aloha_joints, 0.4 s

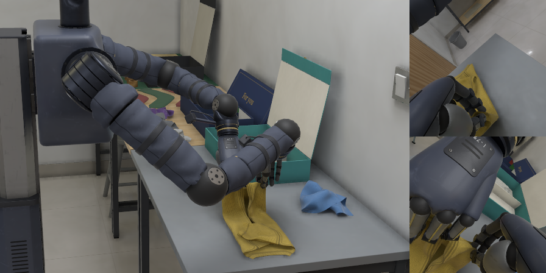R joints 45 22 -45 81 76 -74 -50, 544 -38 894, 0 8 -100, 6 99 8, 0, tips 15 45 122, 21 58 126, 4 55 124, -12 51 122, -28 53 109. L joints 67 26 -88 99 83 -54 -26, 435 -33 896, 0 4 -100, 7 100 4, 0, tips 16 -44 122, 21 -57 125, 4 -56 125, -13 -52 122, -28 -54 109. Torso joints 742. Base. Camera -38 -1567 1556, 25 92 -31, 97 -25 2
[1.172, 0.460, -1.528, 1.734, 1.452, -0.935, -0.447, 0.00, 0.016, -0.044, 0.122, 0.021, -0.057, 0.125, 0.004, -0.056, 0.125, -0.013, -0.052, 0.122, -0.028, -0.054, 0.109, 0.782, 0.376, -0.788, 1.412, 1.323, -1.299, -0.874, 0.00, 0.015, 0.045, 0.122, 0.021, 0.058, 0.126, 0.004, 0.055, 0.124, -0.012, 0.051, 0.122, -0.028, 0.053, 0.109, 0.742, 0.000, 0.000, 0.000]

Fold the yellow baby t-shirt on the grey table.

[1.237, 0.357, -1.539, 1.708, 1.438, -0.974, -0.345, 0.00, 0.017, -0.058, 0.116, 0.020, -0.045, 0.120, 0.004, -0.052, 0.123, -0.013, -0.052, 0.122, -0.028, -0.054, 0.109, 0.756, 0.462, -0.708, 1.471, 1.423, -1.325, -0.922, 0.00, 0.017, 0.059, 0.116, 0.020, 0.046, 0.121, 0.005, 0.050, 0.122, -0.012, 0.051, 0.122, -0.027, 0.053, 0.109, 0.742, 0.000, 0.000, 0.000]
